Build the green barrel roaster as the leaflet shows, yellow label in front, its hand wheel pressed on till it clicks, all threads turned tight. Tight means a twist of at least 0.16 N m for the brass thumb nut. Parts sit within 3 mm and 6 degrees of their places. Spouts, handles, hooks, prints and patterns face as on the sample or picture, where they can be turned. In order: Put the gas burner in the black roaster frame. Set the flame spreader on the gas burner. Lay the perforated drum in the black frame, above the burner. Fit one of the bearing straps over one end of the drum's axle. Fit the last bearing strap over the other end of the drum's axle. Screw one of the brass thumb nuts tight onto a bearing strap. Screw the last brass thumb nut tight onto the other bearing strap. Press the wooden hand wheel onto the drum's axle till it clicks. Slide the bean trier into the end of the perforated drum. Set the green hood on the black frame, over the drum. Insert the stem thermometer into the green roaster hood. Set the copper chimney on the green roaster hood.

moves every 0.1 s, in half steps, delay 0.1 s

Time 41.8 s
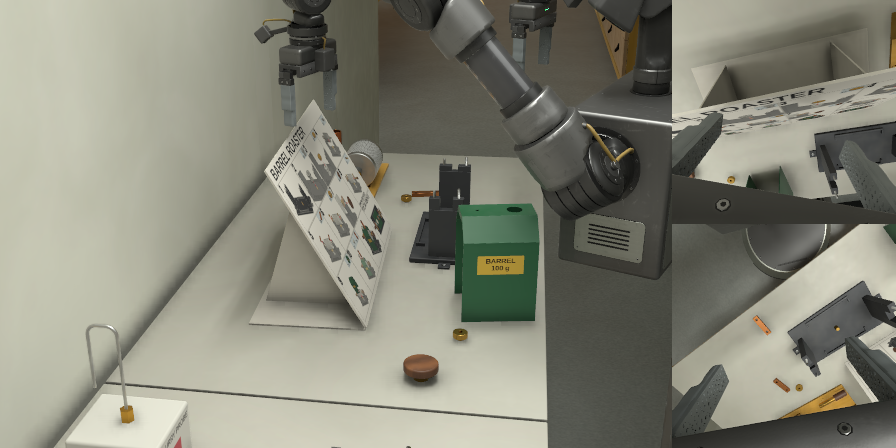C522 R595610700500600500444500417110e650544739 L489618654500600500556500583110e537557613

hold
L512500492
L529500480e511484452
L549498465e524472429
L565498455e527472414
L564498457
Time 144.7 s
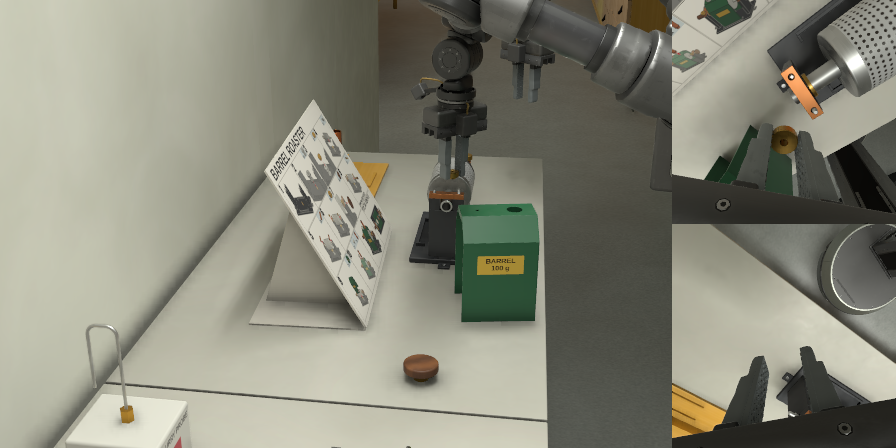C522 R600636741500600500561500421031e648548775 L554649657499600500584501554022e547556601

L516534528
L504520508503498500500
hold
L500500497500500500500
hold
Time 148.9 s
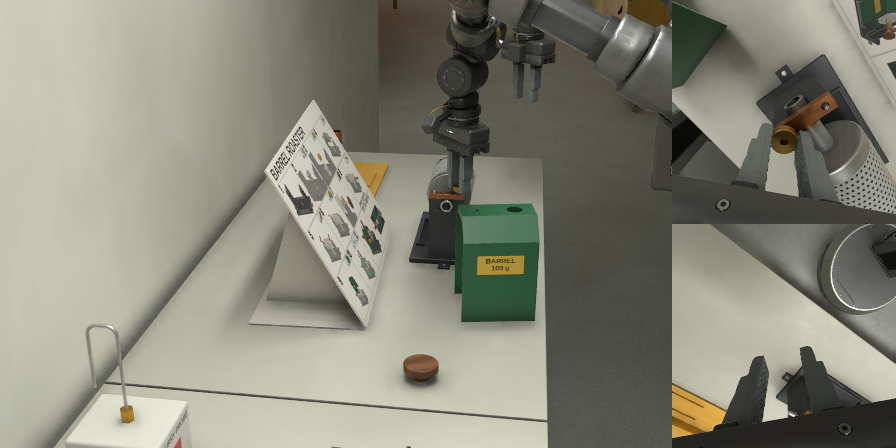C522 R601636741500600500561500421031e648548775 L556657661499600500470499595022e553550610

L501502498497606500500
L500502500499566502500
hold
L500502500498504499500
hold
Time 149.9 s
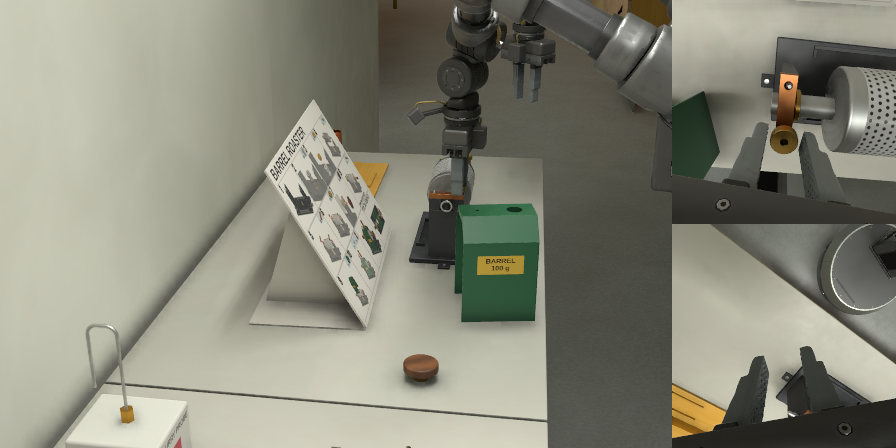C522 R600636740500600500561500421031e648548775 L556657661500600500531500595032e554549611

L501498498500492500500
L501498498500450500500
L501498498500406500500e492508494
L500498500500388500500
L500498500502384501500
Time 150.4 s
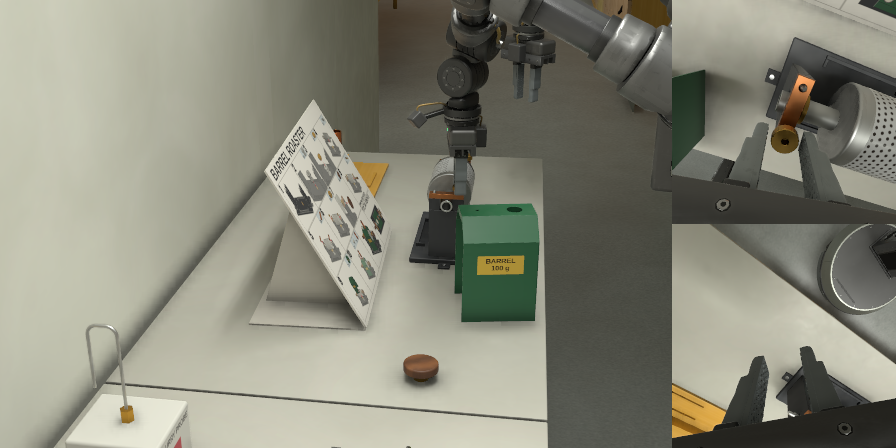C522 R601636740500600500561500421031e648548775 L556657661500600500495500600030e553550611

L500500500502384501500
L500500500500382500500e489516494
L500500500500384500500
L500500500502384501500
L500500500502382501500e491516492
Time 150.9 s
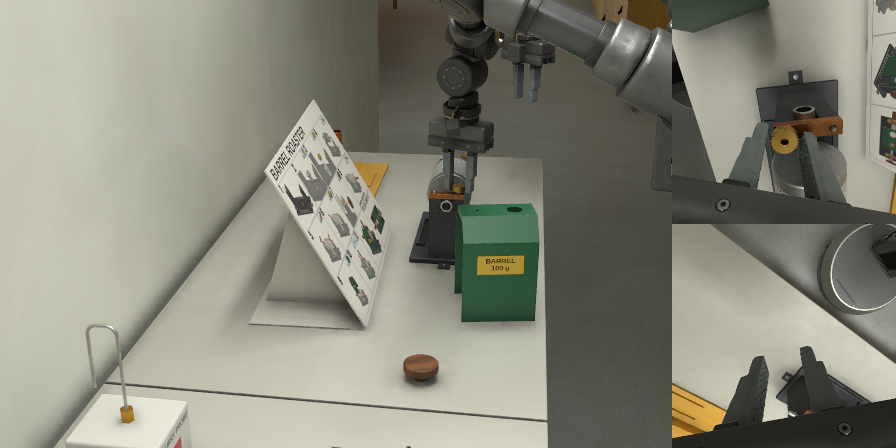C522 R601636740500600500561500421031e648548775 L556657661499600500405500530030e549556608

L500500500500384500500
L500500500501384498500
L500500500502384501500e491518495
L500500500500382500500
L503500500500382500500e494514498
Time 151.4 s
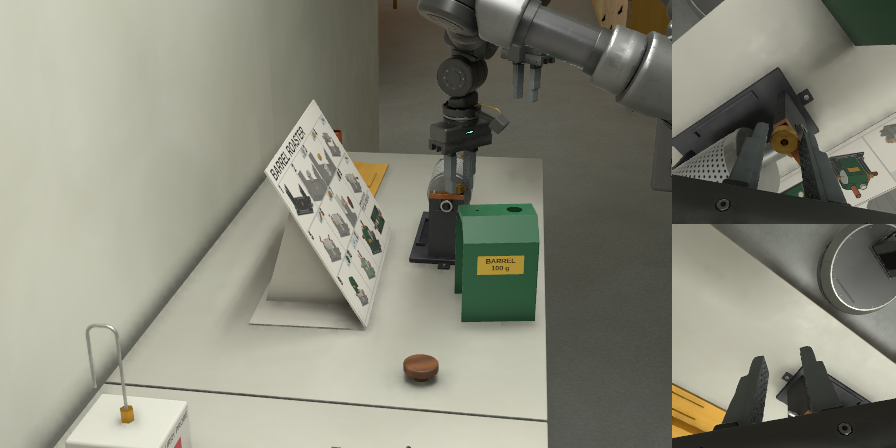C522 R600636740500600500561500421031e648548775 L556657661499600500430499428030e547560606

L500500500500384500500
L500500500500384500500
L498500499500382500500e494514498
L500500500502382501500
L503500500502382501500
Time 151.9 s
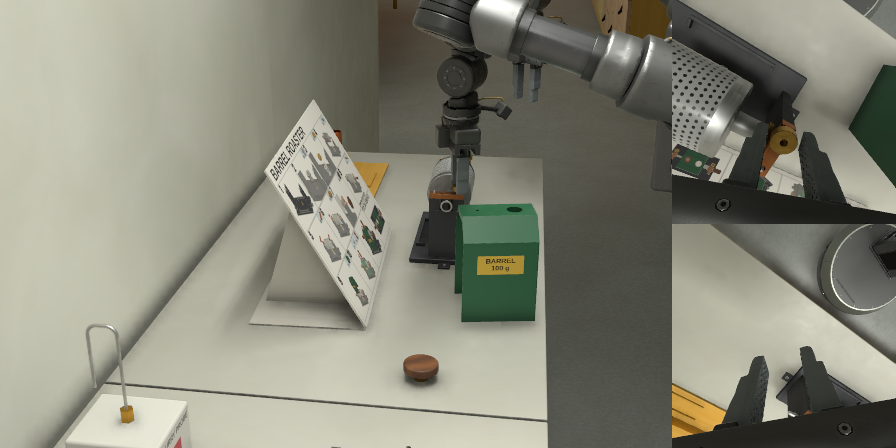C522 R600636740500600500561500421031e648548775 L556657661500600500522500402030e545564606

L501500498500384500500e502498501
L500500500500384500500e505490504
L500500500500382500500
L500500500501382498500e498502499
L500500500501382498500e503490500
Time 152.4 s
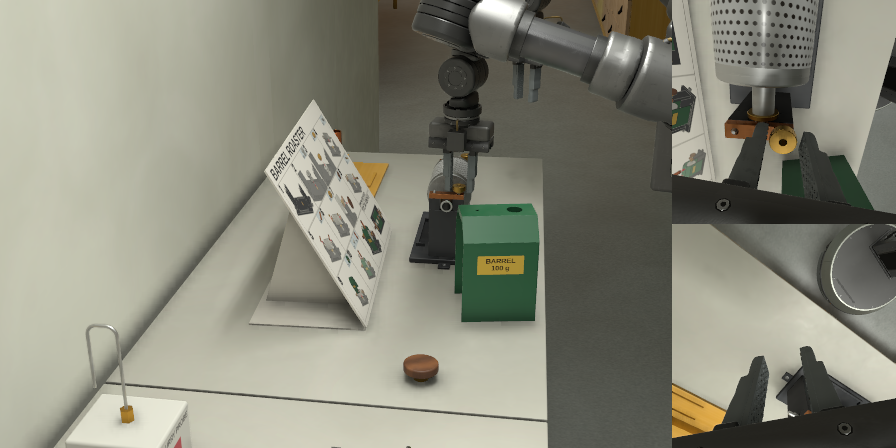C522 R601636741500600500561500421031e648548775 L556657661499600500599501487030e545565605

L501500498500382500500
L501500498500392500489
L500498500502430501500
Le502498501
hold
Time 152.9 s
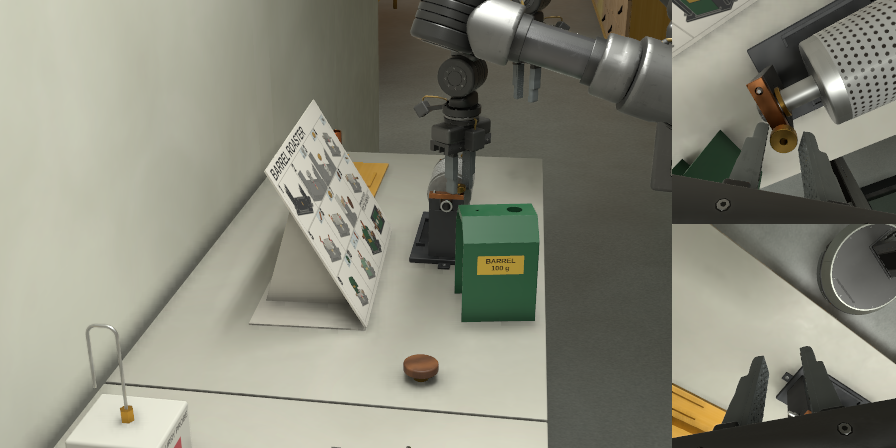C522 R601636740500600500561500421031e648548775 L556657661499600500576500566023e544567605

L500500500500508500500
L500500500498550499496
L500500500498594499500
L500500500500616500500e507480504
L502500501500618500500
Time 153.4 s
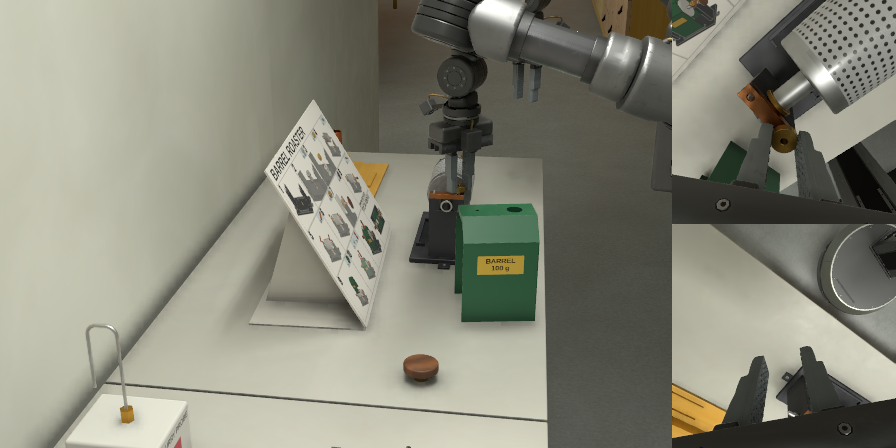C522 R601636740500600500561500421031e648548775 L556657661500600500594500535022e545565605

L502500501500616500500
L502500501500618500500e509482505
L503500500500618500500
L503500500500620500500
L503500500499620502500e509480508
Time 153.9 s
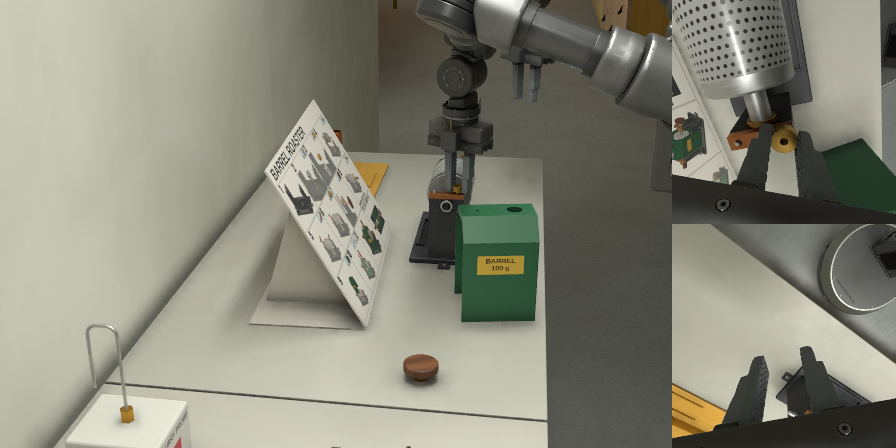C522 R600636740500600500561500421031e648548775 L556657661500600500573500432022e547560606

L503500500499616502500
L503500500500620500500
L503500500498620499500e511484509
L503500500498618499500
L503500500500618500500e514478509
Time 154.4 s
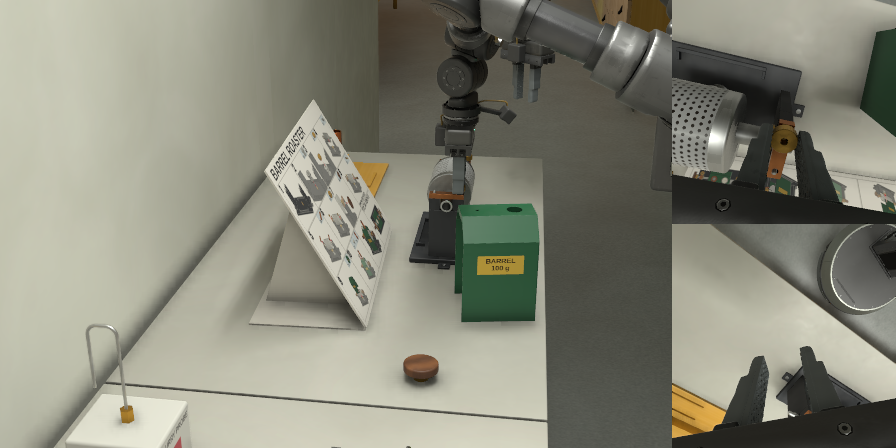C522 R600636740500600500561500421031e648548775 L556657661500600500460500408022e550554608

L503500500500618500500
L503500500499618502500
L501500498499620502500
L501500498497618500500e503496503
L501500498497620500500
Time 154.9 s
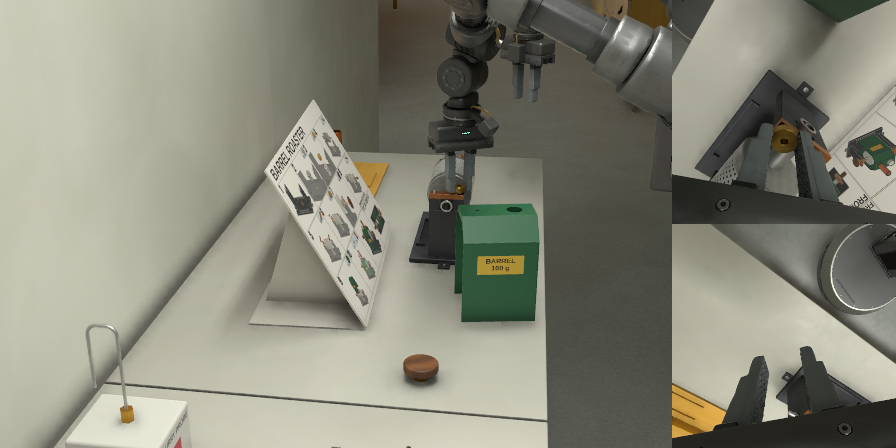C522 R600636740500600500561500421031e648548775 L556657661499600500400499497022e552551610

L501500498500618500500
L501500498500618500500e498502499
L501500498500620500500
L501500498498618499500
L501500498497618500500
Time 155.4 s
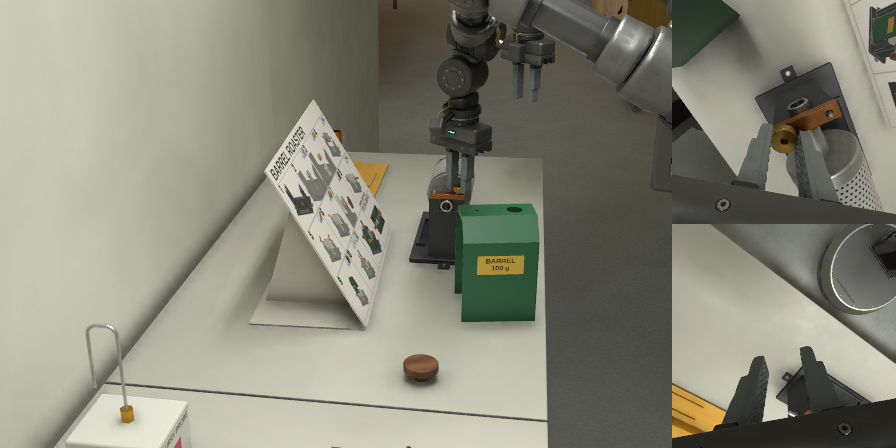C522 R600636740500600500561500421031e648548775 L556657661500600500454499589022e553549611

L501500498499618502500
L501500498500610500500
L501500498498568499500
L500500500498526499500
hold
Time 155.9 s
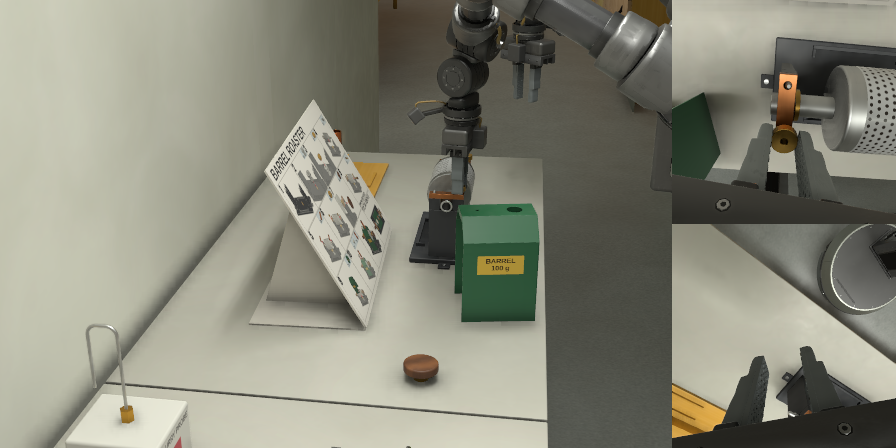C522 R600636741500600500561500421031e648548775 L556657661499600500536500593022e555547612

hold
L500500500500498500510
L500500500500498500508
hold
hold
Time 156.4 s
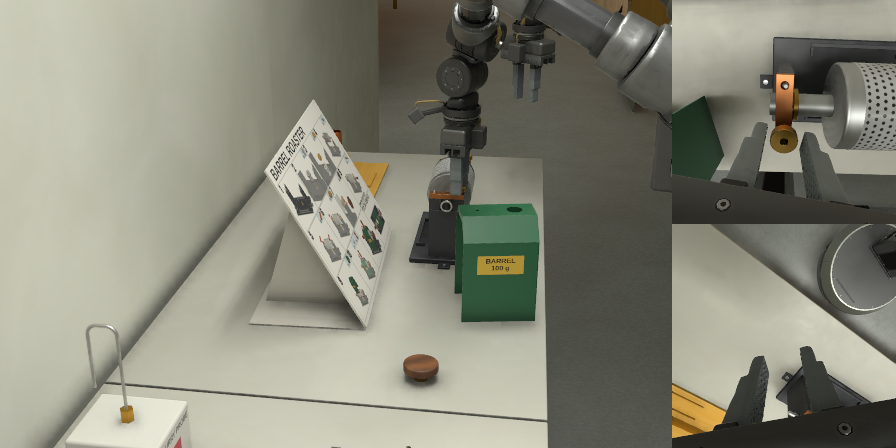C522 R600636740500600500561500421031e648548775 L556657661500600500537500593032e555547612

L501500498500492500500
L501500498500452500500
L500500500500408500500e493508496
L500500500500386500500
L500500500500382500500
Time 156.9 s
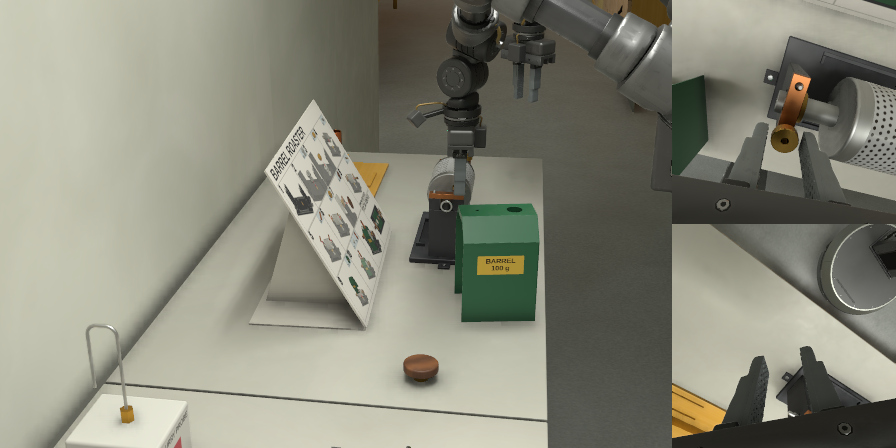C522 R600636740500600500561500421031e648548775 L556657661500600500492500600030e554549611

L500500500500382500500
L498500499502382501500
L500500500502384501500e492514494
L501500498500384500500
L501498498500384500500
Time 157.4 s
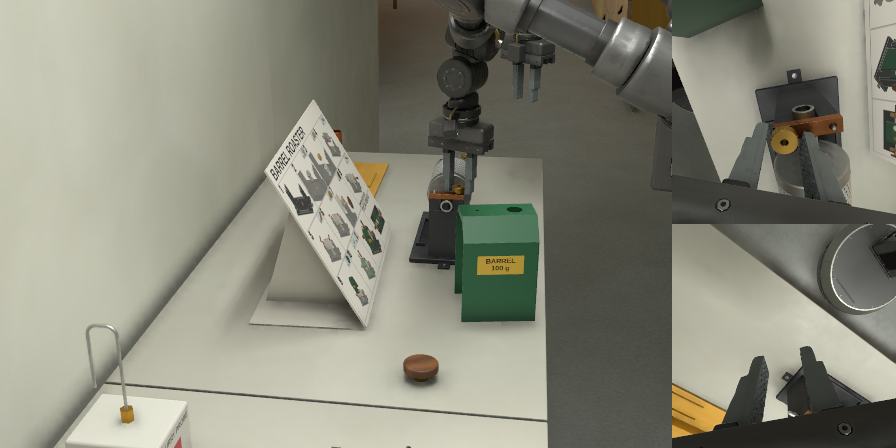C522 R600636740500600500561500421031e648548775 L556657661499600500407499537030e550554609

L500500500500382500500
L500500500500382500500e491514495
L500500500500384500500
L500500500500382500500
L500500500502384501500
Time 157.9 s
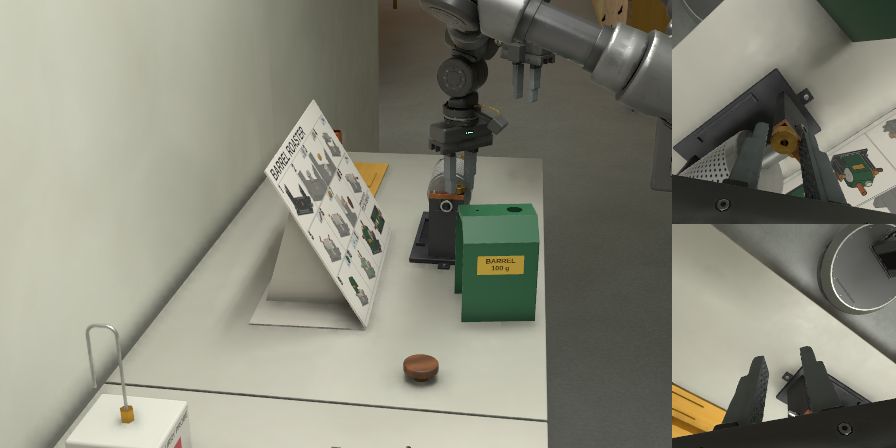C522 R600636740500600500561500421031e648548775 L556657661500600500426500433030e547559607

L500500500502384501500e494512495
L500500500500384500500
L500500500500382500500
L500500500500382500500
L500500500500386500500e494512495
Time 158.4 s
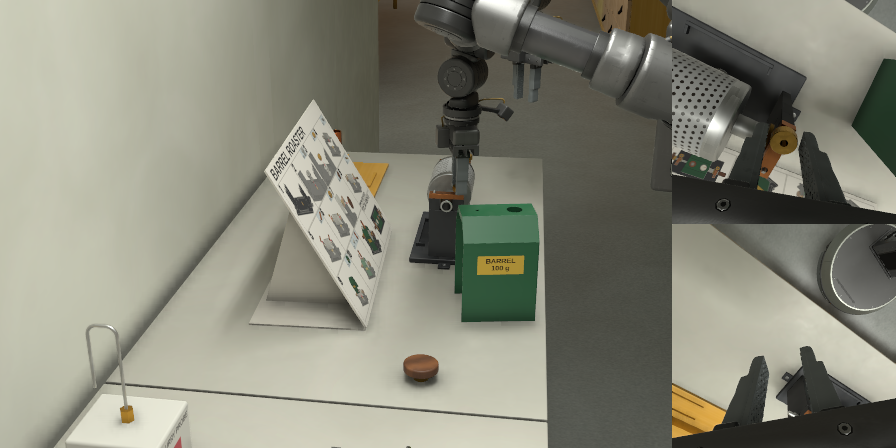C522 R601636740500600500561500421031e648548775 L556657661499600500527500404030e545564606

L501500498500386500500
L501500498500384500500e498504499
L500500500500382500500e501492498
L502500501502382501500
L500500500502384501500e495510496
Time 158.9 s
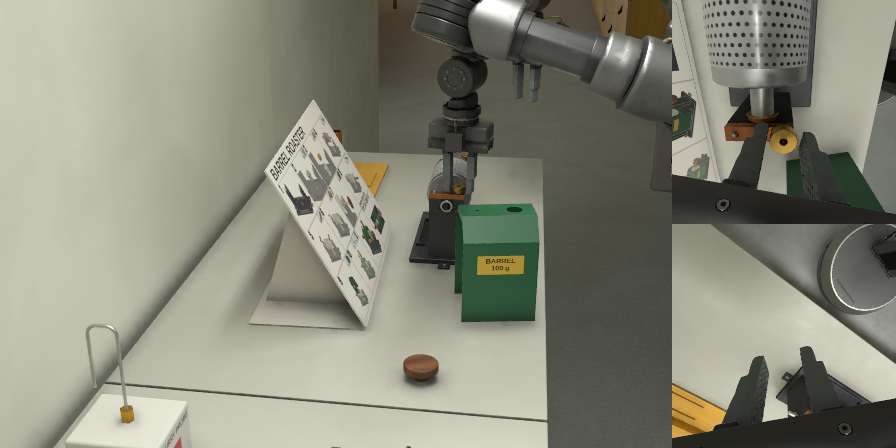C522 R600636740500600500561500421031e648548775 L556657661499600500598501481030e545565605

L501500498501384498500e500502500
L500500500501390498489e504488501
L500500500500434500500
L500498500500476500500
hold
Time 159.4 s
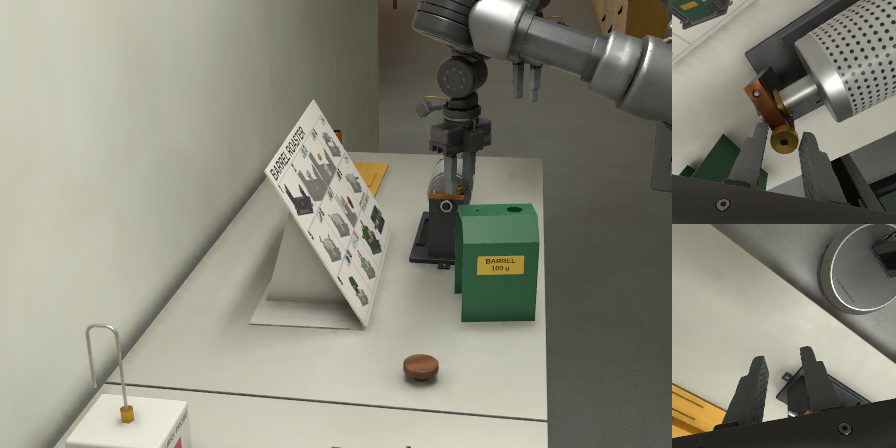C522 R600636740500600500561500421031e648548775 L556657661499600500580501560026e545564605

L500498500500508500500
L500500500500550500500
L500500500500594500496
L502500501500614500500e507482504
L502500501500618500500
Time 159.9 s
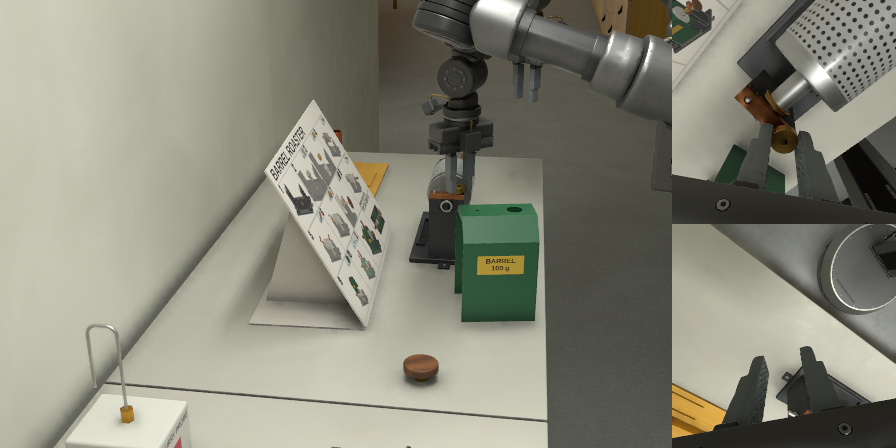C522 R601636740500600500561500421031e648548775 L556657661499600500595500530022e545564605

L502500501500616500500
L503500500499618502500e509480508
L503500500499618502500
L503500500497618500500
L503500500498618499500e512480507
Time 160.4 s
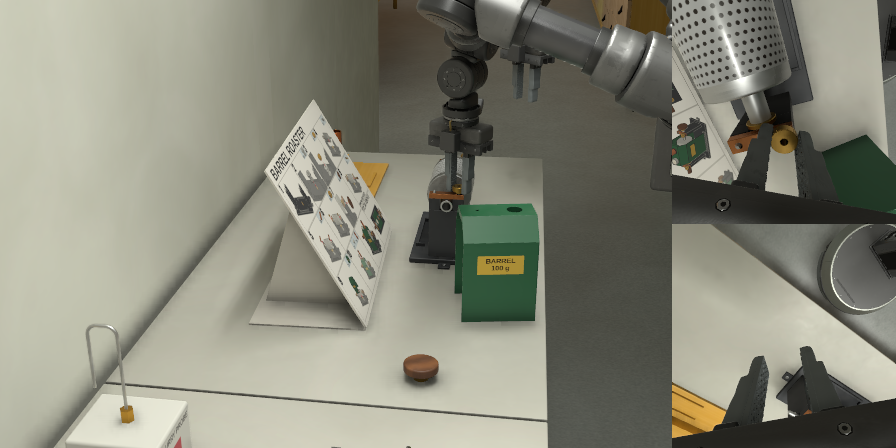C522 R600636740500600500561500421031e648548775 L556657661499600500561501421022e548558607

L503500500498618499500
L503500500500616500500
L503500500500618500500
L503500500500618500500e512480510
L503500500498618499500
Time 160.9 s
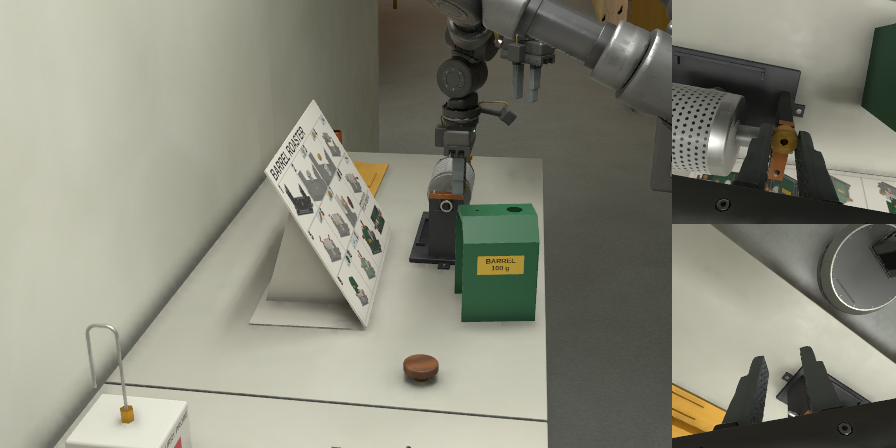C522 R600636740500600500561500421031e648548775 L556657661499600500466500406022e550554608

L503500500497616500500
L501500498499618502500
L501500498500616500500e501498498
L501500498500618500500
L501500498500616500500e502498501
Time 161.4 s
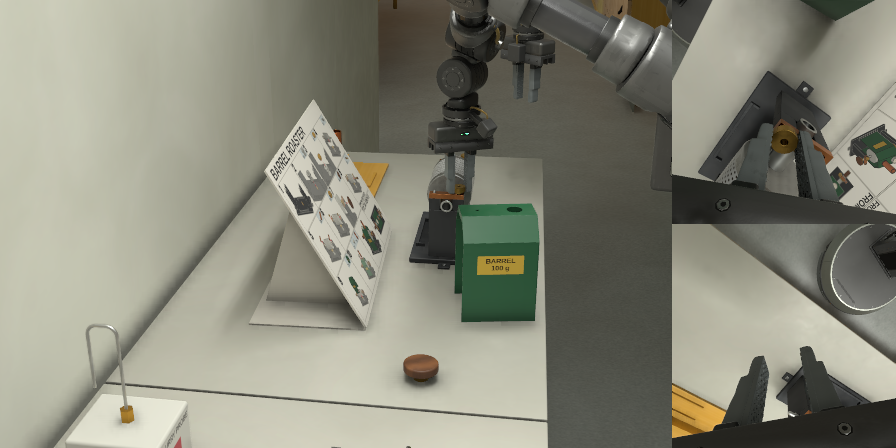C522 R601636741500600500561500421031e648548775 L556658661500600500400500500022e553550610

L501500498500616500500e497504500
L501500498499616502500
L501500498499618502500e502500501
L501500498499618502500e498504499
L501498498498618499500
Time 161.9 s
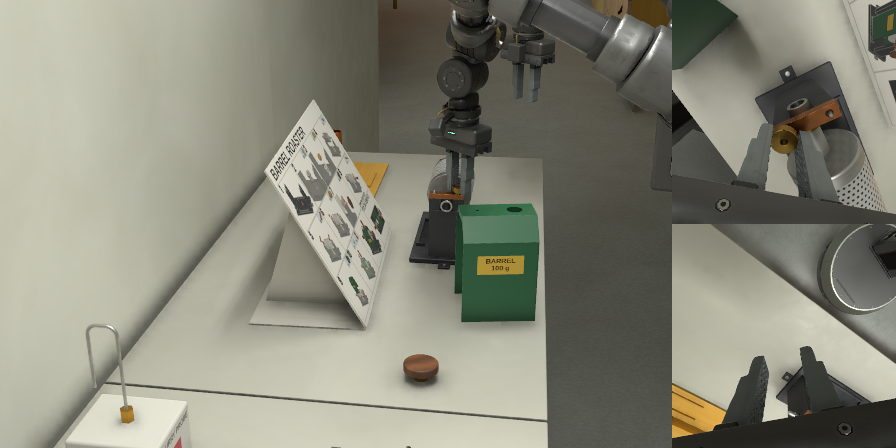C522 R601636741500600500561500421031e648548775 L556658661499600500455499589022e553551610

L501500498498616499500
L501500498499608502500
L501498498499568502500
L500498500498524499500
hold
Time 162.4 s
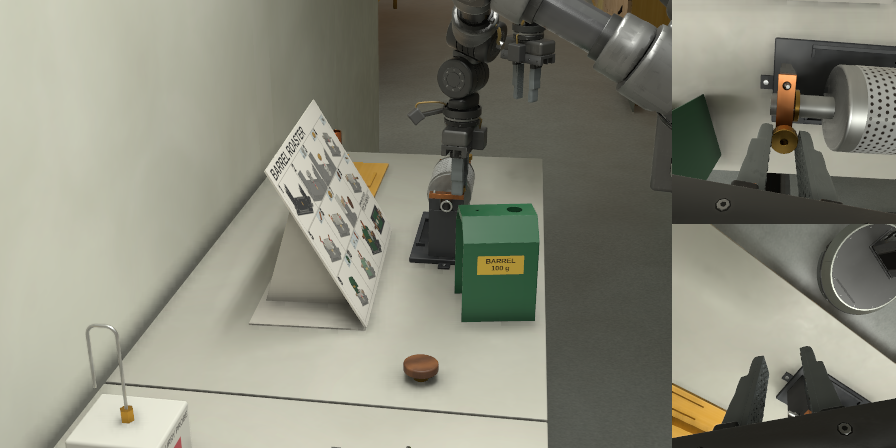C522 R600636741500600500561500421031e648548775 L556658661499600500538500592022e554548611

hold
L500498500500498500510
L500498500500498500508
hold
hold
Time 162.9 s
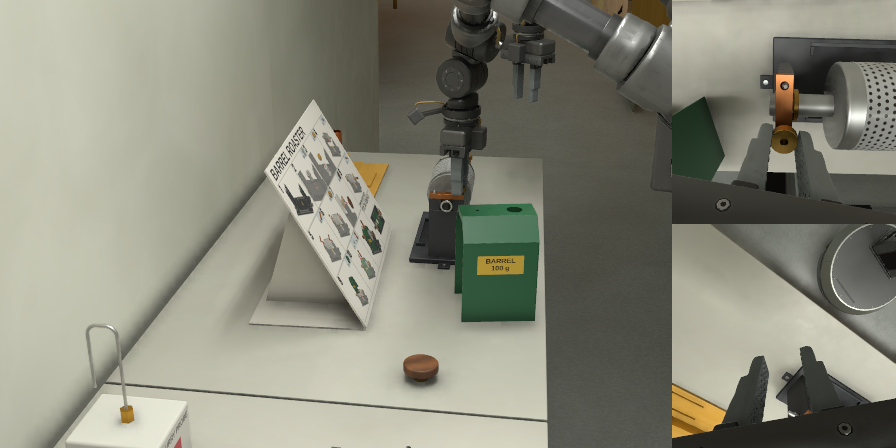C522 R600636740500600500561500421031e648548775 L556657661500600500538500592031e554548611

L501500498500492500500
L501500498500452500500
L500502500500408500500e493510496
L500502500500386500500
L500500500502382501500
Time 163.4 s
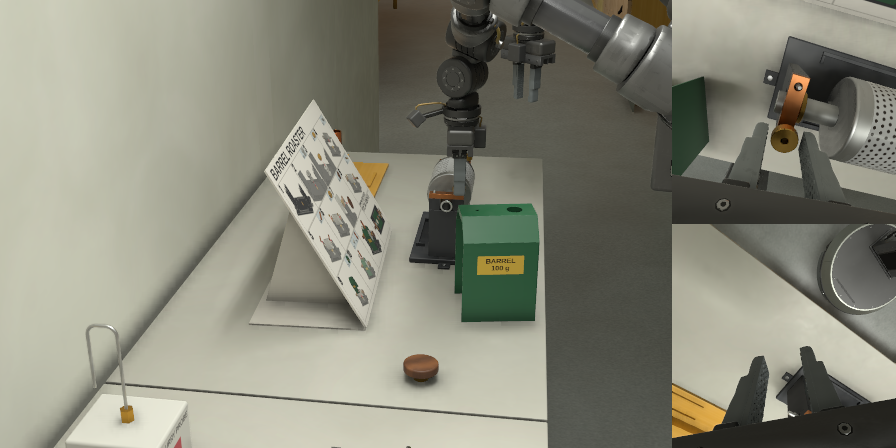C522 R601636740500600500561500421031e648548775 L556657661500600500504500600030e553550611

L500498500502384501500
L501500498500384500500
L500500497500382500500e491514495
L500500500500384500500
L502500501500382500500
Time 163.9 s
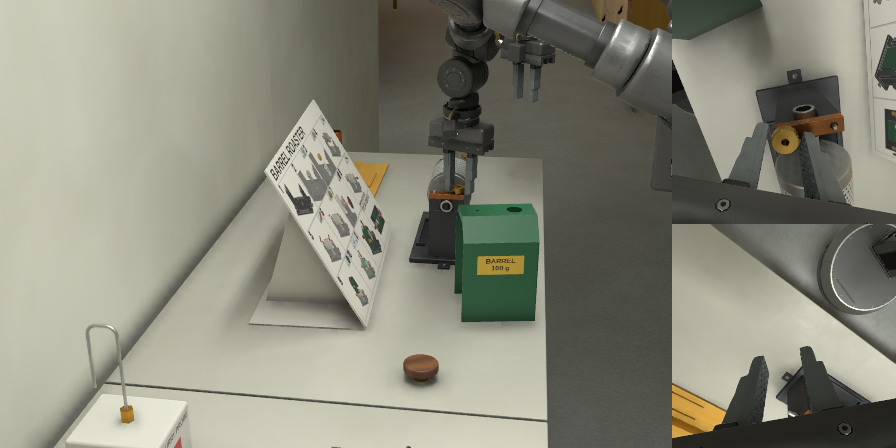C522 R600636740500600500561500421031e648548775 L556657660499600500412500548030e550554608

L500500500500382500500
L498500499502384501500e492514494
L498500499502384501500
L502500501500382500500
L500500500500382500500
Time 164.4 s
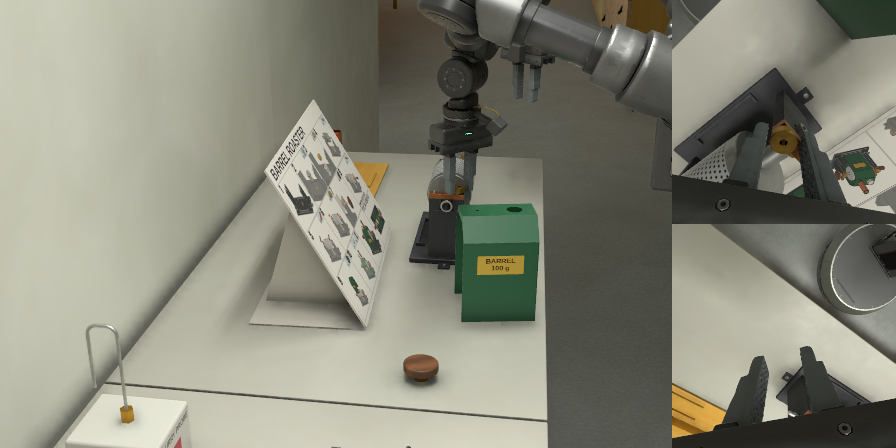C522 R600636740500600500561500421031e648548775 L556658661499600500425500434030e547560607

L500500500500384500500e494512495
L501500498500382500500
L500500500500384500500
L500500500502384501500
L501500498502384501500e495512496
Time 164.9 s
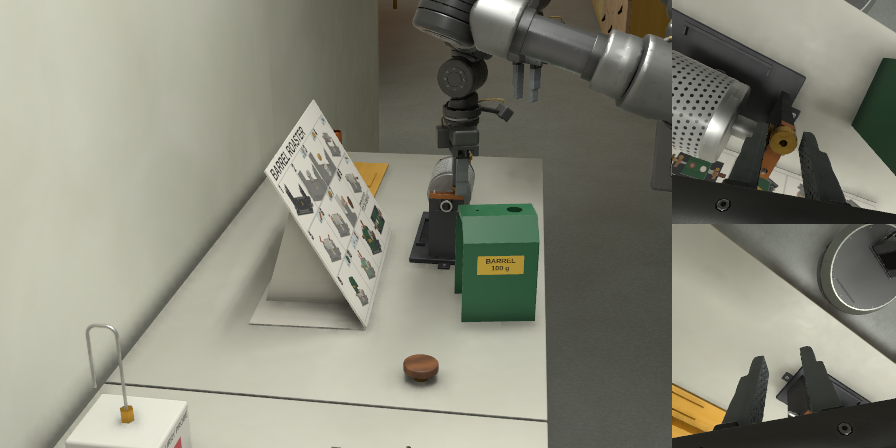C522 R601636740500600500561500421031e648548775 L556657661500600500515500401030e545564606

L501500498500382500500e502496501
L502500501500384500500e503492503
L502498501500384500500
L500498500500384500500e497508497
L498500499501382498500e503492500
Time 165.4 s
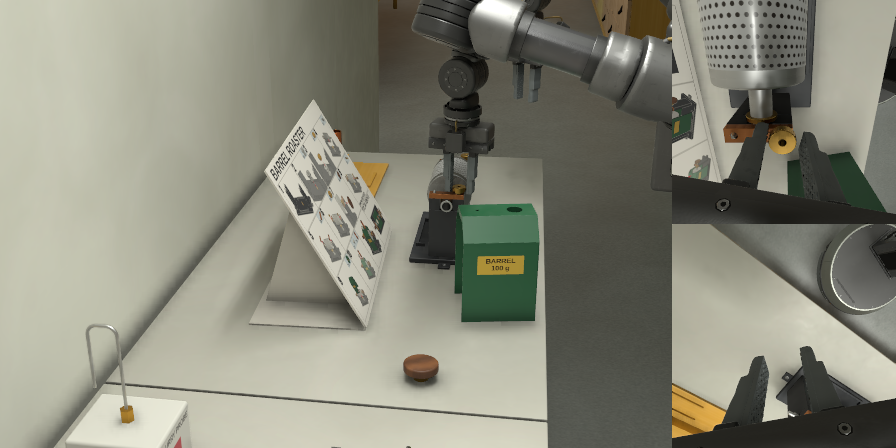C522 R601636741500600500561500421031e648548775 L556657661499600500598501480030e545566605

L498502499501384498500
L500500500500392500489e497508500
L501500498500434500500
L502500501500476500500
hold
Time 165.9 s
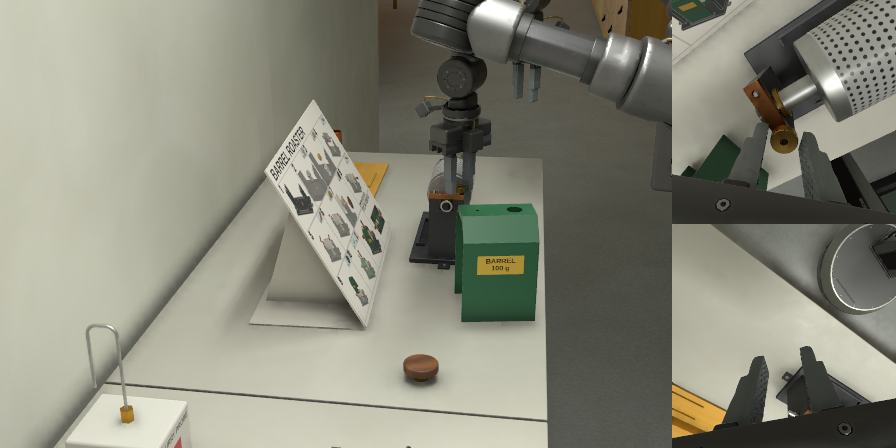C522 R600636740500600500561500421031e648548775 L556657661500600500581500559028e544566605

L500500500500508500500
L500500500500550500500
L500500500500594500496e506482502
L502500501500614500500
L502500501500616500500
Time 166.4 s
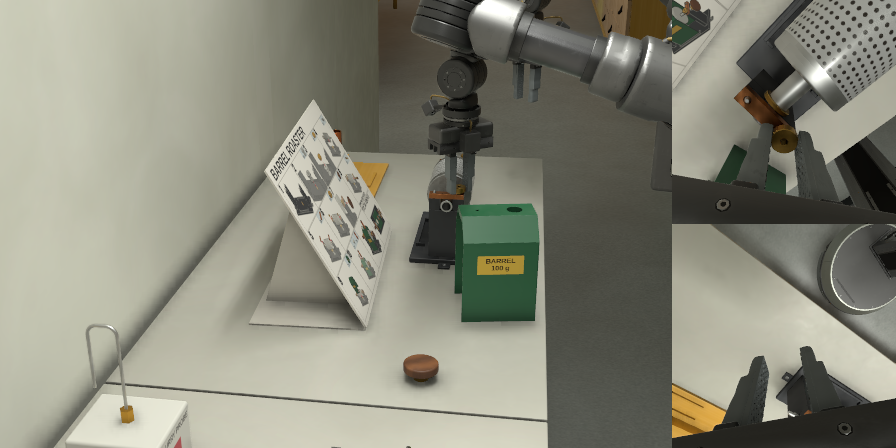C522 R600636740500600500561500421031e648548775 L556658661500600500598500518022e545564606

L502500501500618500500e509482505
L502500501500616500500
L502500501500616500500
L503500500500616500500e509480508
L503500500499616502500
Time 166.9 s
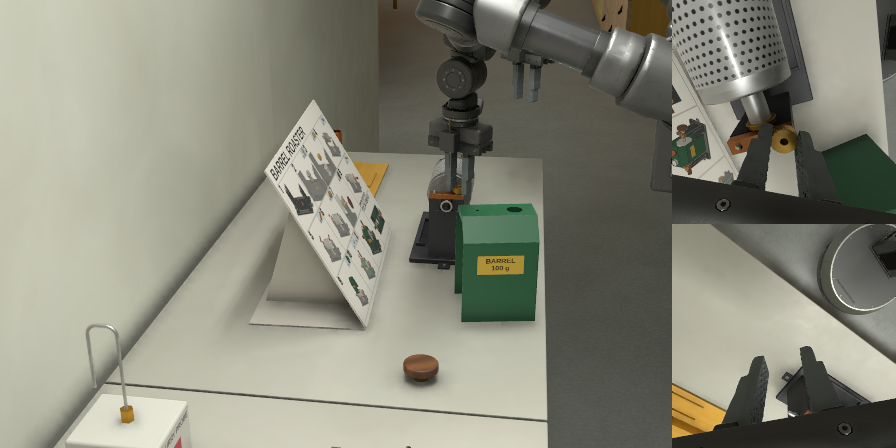C522 R600636740500600500561500421031e648548775 L556658661500600500568500427022e547560606

L503500500499618502500
L503500500500618500500
L503500500498616499500e511482506
L503500500498616499500
L503500500498616499500
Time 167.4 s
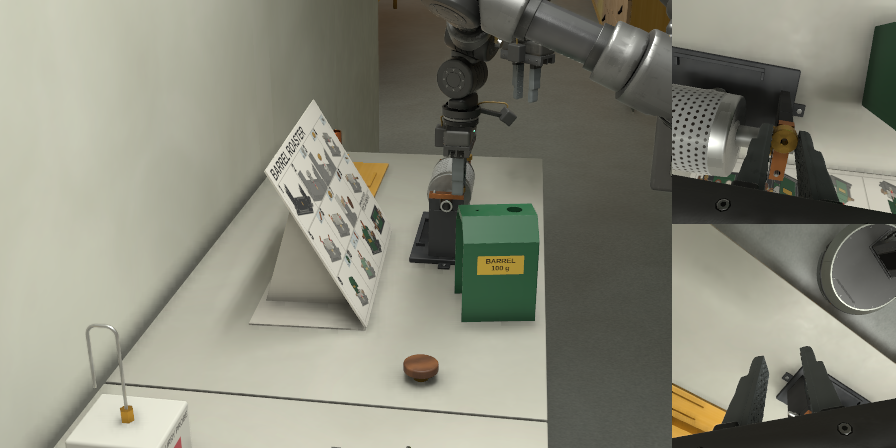C522 R600636740500600500561500421031e648548775 L556658661499600500456500410022e550555608

L503500500497618500500e514480511
L504500498499616502500
L503500497500616500500
L501500498498616499500e503496505
L501500498497616500500
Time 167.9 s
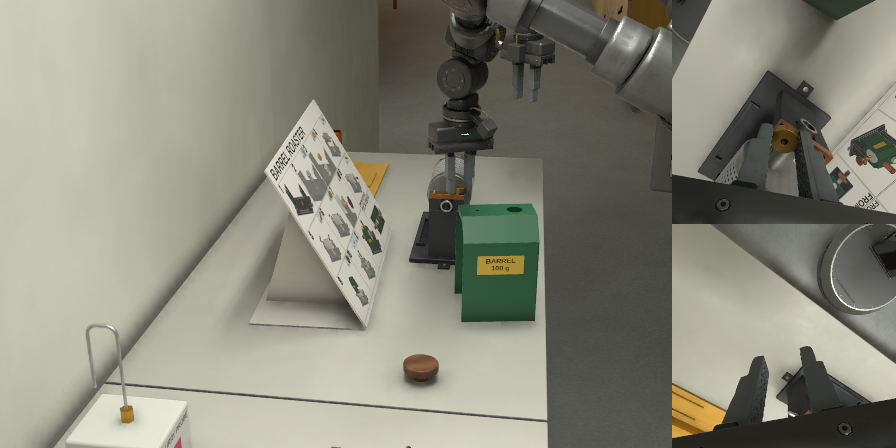C522 R600636741500600500561500421031e648548775 L556658661499600500401499489022e552551610

L501500498500616500500
L501500498500618500504e497504495
L501500498500618500500
L501500498500616500500
L503500500500620500500
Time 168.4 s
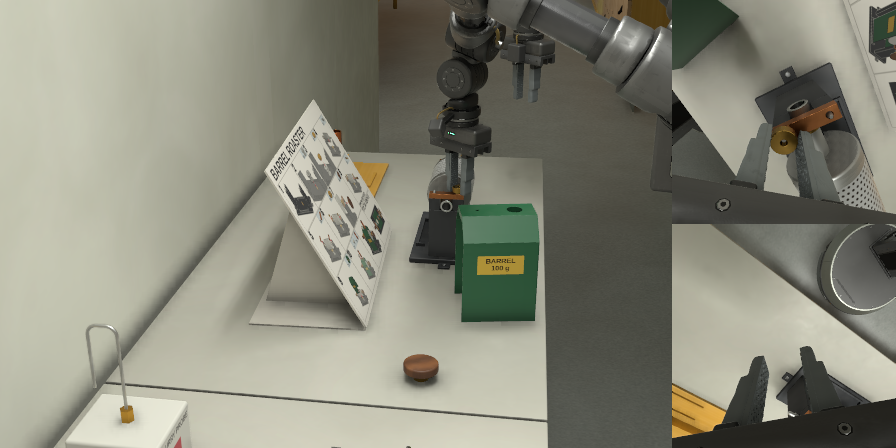C522 R600636741500600500561500421031e648548775 L556658661500600500444500583024e553551610

L501500498497620500500
L501500498497612500500
L500498500500568500500
L500498500500526500500
hold
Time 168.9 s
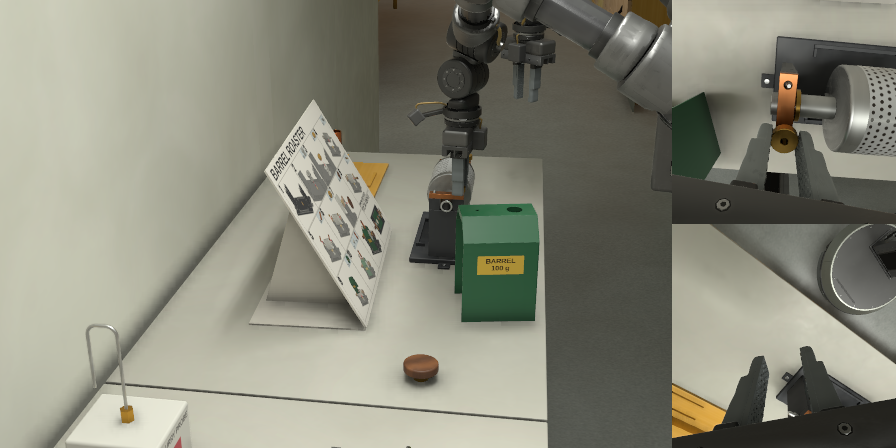C522 R601636740500600500561500421031e648548775 L556658661499600500536500593023e555548612

hold
L500498500500500500510
L500498500500500500507
hold
hold
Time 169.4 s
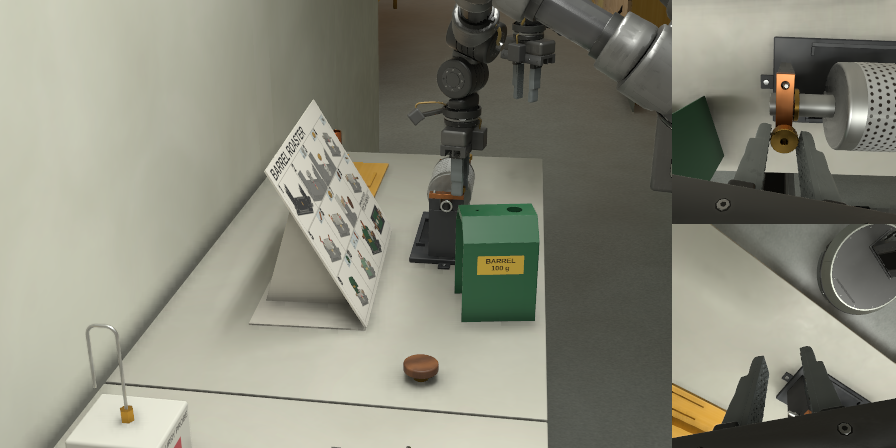C522 R600636740500600500561500421031e648548775 L556658661500600500538500593030e555547612

L500500500500492500500
L500502500500452500500e495502496
L500502500500408500500
L500500500502388501500
L501500498502386501500
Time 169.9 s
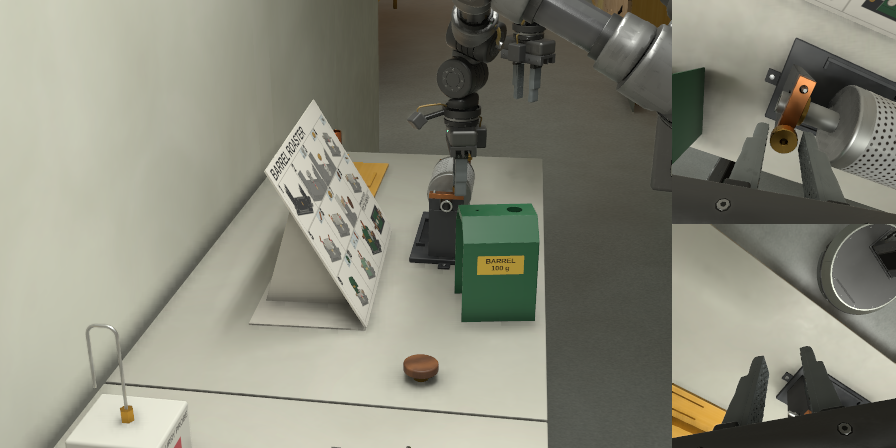C522 R601636741500600500561500421031e648548775 L556658661499600500482500598030e553550611

L501500498500384500500e489514491
L500500500501384498500
L500500500500386500500
L500500500500386500500
L500500500502386501500e491514492
